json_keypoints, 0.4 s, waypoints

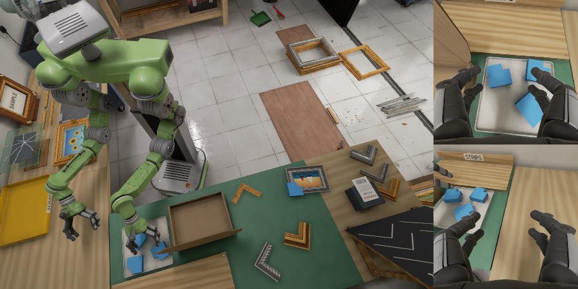R 612 -98 147, 65 49 -57, 60 -80 0, 86, tips 18 -51 146, 18 51 147, -18 51 147, -18 -51 147. L 615 201 124, 57 33 -75, 49 -87 -1, 86, tips 18 51 147, 18 -51 147, -18 -51 147, -18 52 147. Base. Camera 561 600 1162, -43 -15 -89, -19 98 -8
{"right": {"points": [534.0, -157.5, 215.5, 580.4, -56.0, 146.5, 644.6, -140.6, 146.9], "thumb": [18.4, -51.3, 146.3], "index": [18.4, 51.0, 146.8], "middle": [-18.4, 51.0, 146.8], "ring": [-18.4, -50.6, 146.8]}, "left": {"points": [546.5, 161.5, 214.1, 640.9, 155.0, 123.1, 588.7, 247.5, 124.4], "thumb": [18.4, 51.2, 146.5], "index": [18.4, -51.1, 146.8], "middle": [-18.4, -51.0, 146.9], "ring": [-18.4, 51.5, 146.9]}, "base": [0.0, 0.0, 0.000]}

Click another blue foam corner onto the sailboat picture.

{"right": {"points": [534.6, -157.7, 215.2, 580.7, -56.0, 146.1, 645.3, -141.0, 146.5], "thumb": [18.4, -51.6, 147.0], "index": [18.4, 51.3, 146.8], "middle": [-18.4, 51.3, 146.8], "ring": [-18.4, -50.9, 146.8]}, "left": {"points": [641.1, 106.5, 196.2, 735.9, 84.8, 108.2, 699.9, 184.3, 108.6], "thumb": [18.4, 51.0, 146.5], "index": [18.4, -50.8, 146.9], "middle": [-18.4, -50.6, 147.2], "ring": [-18.4, 51.2, 146.9]}}
